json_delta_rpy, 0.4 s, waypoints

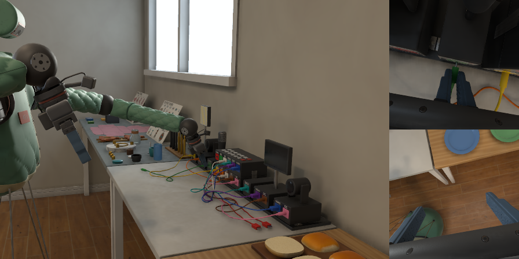R 395 -525 352, 41 8 -91, 20 -98 0, 110. L 872 432 55, 41 8 -91, 20 -98 0, 10. Base. Camera 498 -1392 549, 17 97 -17, 99 -17 2

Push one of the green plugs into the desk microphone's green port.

{"right": {"position": {"x": -0.8, "y": -0.1, "z": 0.3}}, "left": {"position": {"x": 12.7, "y": 2.6, "z": 1.2}, "rotation": {"roll": 0.0, "pitch": -0.2, "yaw": 0.0}, "grip": 0.00}}
